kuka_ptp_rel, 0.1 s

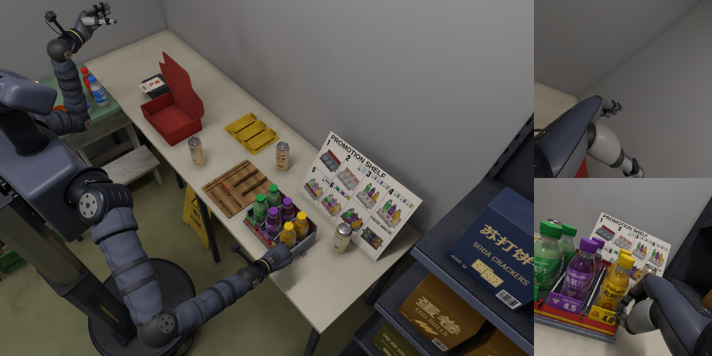R joints -47 57 18 96 46 2 33, 407 -540 84, 48 14 -87, 85 -32 41, 0, tips 15 36 125, 16 56 126, 7 44 67, -10 42 59, -21 40 53. L joints 41 24 9 134 8 -85 103, 547 331 606, 92 -40 5, -40 -92 -1, 96, tips 15 12 123, 21 -106 124, 4 -106 125, -13 -107 122, -28 -104 102. Torso joints 821. Base. Camera -70 -867 1272, 47 38 -80, 62 -78 -1

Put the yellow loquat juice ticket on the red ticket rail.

R: PTP_REL {A1 -2.14, A2 -2.40, A3 3.16, A4 3.63, A5 -0.21, A6 -1.93, A7 -0.10}
R: GRIP(4.4)
R: SET_thumb({thumb_x -0.5, thumb_y -3.8, thumb_z -0.6})
R: SET_index({index_x -0.5, index_y 3.9, index_z -0.5})
R: SET_middle({middle_x 0.0, middle_y -1.0, middle_z 2.0})
R: SET_ring({ring_x 0.0, ring_y -0.6, ring_z 2.5})
R: SET_little({little_x 0.3, little_y -1.0, little_z 1.6})
L: PTP_REL {A1 0.04, A2 -0.01, A3 -0.04, A4 -0.06, A5 -0.03, A6 0.01, A7 0.00}
